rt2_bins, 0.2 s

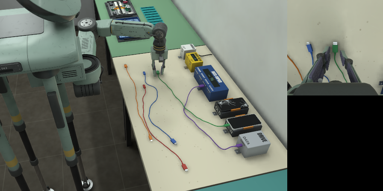R 618 234 23, 0 0 -100, 99 -15 0, 30. Base. Camera 225 -994 972, 18 73 -66, 97 -24 0

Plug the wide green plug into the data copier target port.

0 128 128 125 128 128 128 191 128 128 128
